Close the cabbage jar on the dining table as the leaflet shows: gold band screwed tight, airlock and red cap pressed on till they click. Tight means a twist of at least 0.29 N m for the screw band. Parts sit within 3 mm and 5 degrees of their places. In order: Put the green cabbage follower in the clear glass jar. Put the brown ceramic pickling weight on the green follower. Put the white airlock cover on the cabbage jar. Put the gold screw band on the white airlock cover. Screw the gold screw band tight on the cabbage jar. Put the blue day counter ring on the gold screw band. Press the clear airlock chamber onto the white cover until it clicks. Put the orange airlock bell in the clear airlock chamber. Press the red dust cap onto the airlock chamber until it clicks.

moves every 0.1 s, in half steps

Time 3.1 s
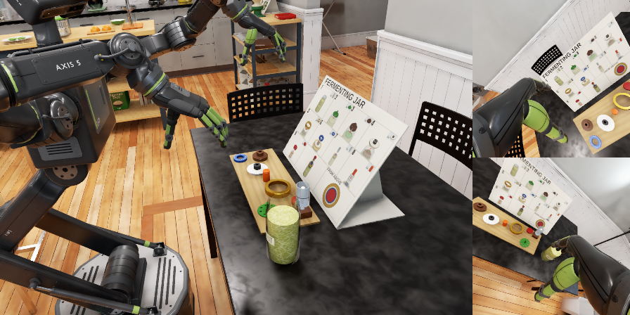C529 R470580415501600500599499511096t515488623i521606624m504606625r487607622l472604602e389534359 L513563507500600500401500489096t515512623i521394624m504394625r487393622l472396602e446551557

R499498502 L497498503
R499494502 L497494503
R497482503e500484500 L499482502e501484498
R496466502e500468500 L497466500e501466498
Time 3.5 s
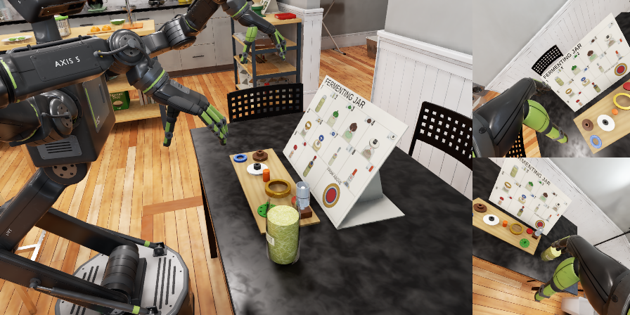C529 R470577415501600500599499511096t515488623i521606624m504606625r487607622l472604602e389533359 L513561507500600500401500489096t515512623i521394624m504394625r487393622l472396602e446549557

R497452500e500458500 L496452502e501456498
R499444502e499454502 L496444502e498452496
R497448503e499456502 L499448502e499454494
R497456503e500460500 L499456502e500458497
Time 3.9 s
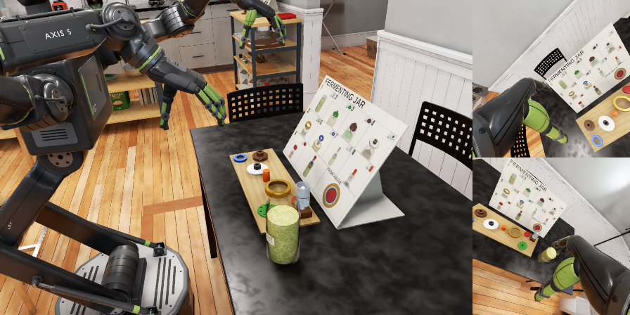C529 R469567415501600500599499511096t515488623i521606624m504606625r487607622l472604602e389523360 L513550507500600500401500489096t515512623i521394624m504394625r487393622l472396602e446539557

R499460502e501462498 L497462503e500462500
R499458502e501462498 L496458502e500460500
R496456502e500460500 L497456503e500458500
R496456502e500460500 L497456500e501458498
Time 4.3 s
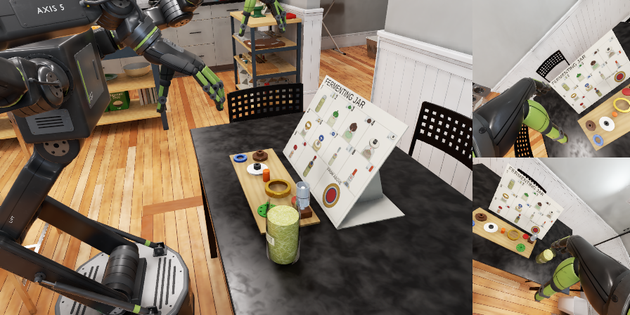C529 R470558415501600500599499511096t515488623i521606624m504606625r487607622l472604602e389515360 L513541507500600500401500489096t515512623i521394624m504394625r487393622l472396602e446531557

R497462503e501460498 L496462502e502462501
R497474503e503468497 L496474502e502470504
R499488502 L499488504
hold
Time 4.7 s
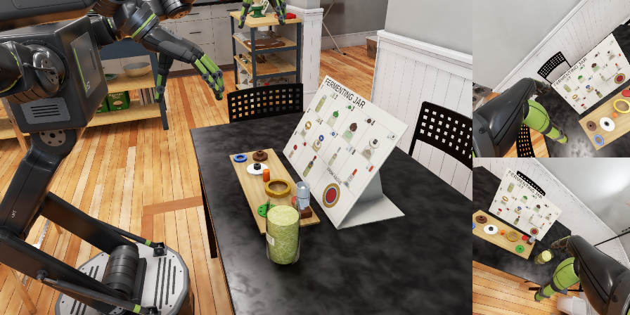C529 R470554415501600500599499511096t515488623i521606624m504606625r487607622l472604602e389508359 L513537507500600500401500489096t515512623i521394624m504394625r487393622l472396602e446524558

hold
R496494502
hold
hold
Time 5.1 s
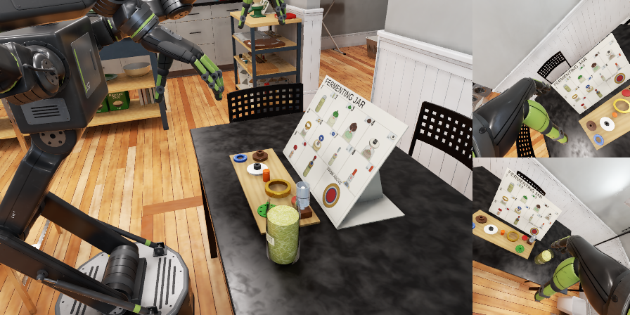C529 R470554415501600500599499511096t515488623i521606624m504606625r487607622l472604602e389508359 L513537507500600500401500489096t515512623i521394624m504394625r487393622l472396602e446525558

B500496500
B501489500
B502481500
B502474500
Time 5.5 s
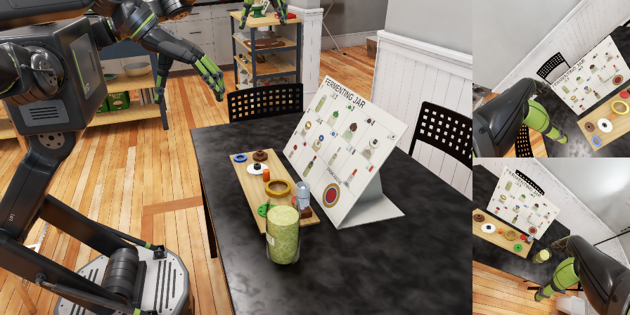C529 R470553411501600500599499511096t515488623i521606624m504606625r487607622l472604602e390508355 L514537503500600500401500489096t515512623i521394624m504394625r487393622l472396602e447524553

B502467500
B503461500
B503455500
B503450500
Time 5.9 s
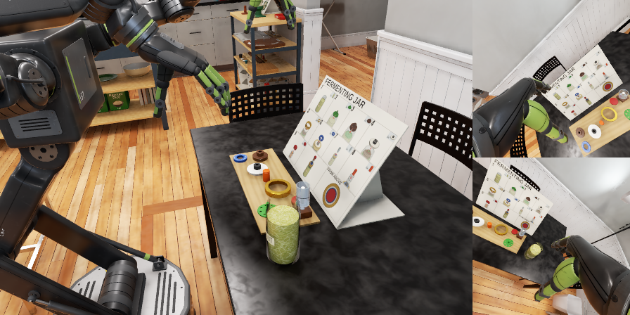C529 R474554392501600500599499511096t515488623i521606624m504606625r487607622l472604602e393508339 L517537485500600500401500489096t515512623i521394624m504394625r487393622l472396602e450524537

B504446500
B504443500
B504442499
L497498500 B504440499
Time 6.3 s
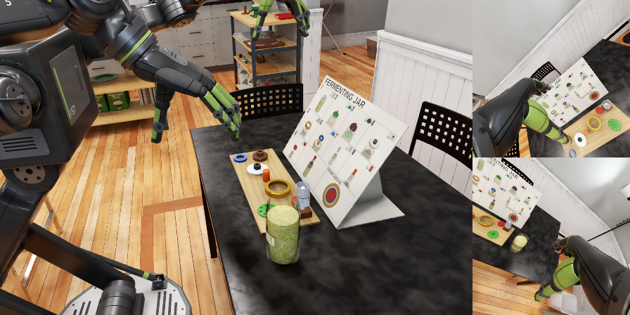C529 R478554367501600500599499510096t515488623i521606624m504606625r487607622l472604602e397508315 L522537459500600500401500489096t515512623i521394624m504394625r487393622l472396602e454524513

B504439500
B504439500
B504442500
B504444500
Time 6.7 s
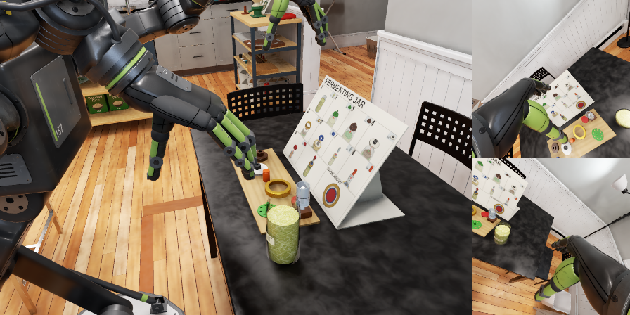C529 R482554344501600500599499510096t515488623i521606624m504606625r487607622l472604602e401508289 L526537436500600500401500489096t515512623i521394624m504394625r487393622l472396602e459524487

B504447500
B504451500
B504456500
B503460500
